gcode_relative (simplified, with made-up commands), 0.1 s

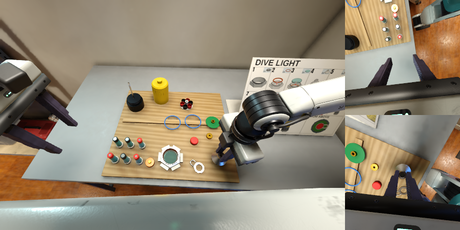R 288 -181 864, 1 0 -100, -99 -15 -1, 21. L 300 265 1025, 0 0 -100, -99 14 0, 63. Base. Head -2 55. Camera 142 -3 1323, 57 -2 -82, -4 -100 0

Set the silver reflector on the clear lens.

T1 G91 G1 X1.0 Y16.6 Z6.1 A0.0 B0.0 C0.0 S11.8
